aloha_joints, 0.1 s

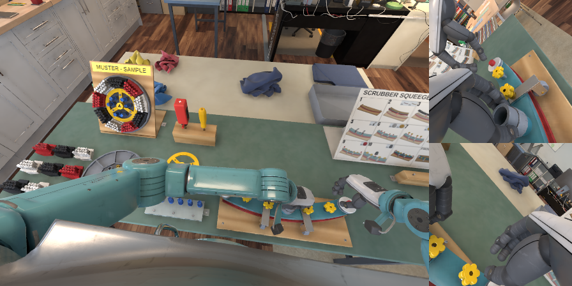R joints -24 31 16 128 37 -67 -3, 323 -349 145, 0 0 -100, 98 17 0, 18, tips 15 30 124, 24 64 126, 6 63 125. L joints 44 -6 -87 83 28 -54 16, 290 -206 111, 7 -2 -100, -26 96 -4, 28, tips 16 -26 124, 23 -68 125, 7 -69 125. Torso joints 476. Base. Camera 96 10 682, 57 8 -82, 14 -99 0
[0.767, -0.103, -1.522, 1.455, 0.494, -0.940, 0.279, 0.29, 0.016, -0.026, 0.124, 0.023, -0.068, 0.125, 0.007, -0.069, 0.125, -0.413, 0.533, 0.278, 2.227, 0.646, -1.171, -0.049, 0.19, 0.015, 0.030, 0.124, 0.024, 0.064, 0.126, 0.006, 0.063, 0.125, 0.476, 0.000, 0.000, 0.000]

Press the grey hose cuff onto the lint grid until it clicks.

[0.772, -0.104, -1.528, 1.451, 0.499, -0.933, 0.283, 0.13, 0.020, -0.058, 0.112, 0.021, -0.051, 0.120, 0.006, -0.051, 0.116, -0.413, 0.534, 0.280, 2.230, 0.647, -1.174, -0.047, 0.19, 0.016, 0.030, 0.124, 0.024, 0.064, 0.125, 0.006, 0.063, 0.125, 0.474, 0.000, 0.000, 0.000]
